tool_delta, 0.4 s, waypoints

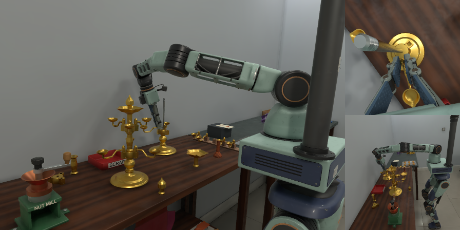R -62 268 1207, 29 94 16, 42 2 -91, 11. Base. Camera 413, 1 18 98, 100 -3 0

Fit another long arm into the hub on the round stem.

R499500504500500500489
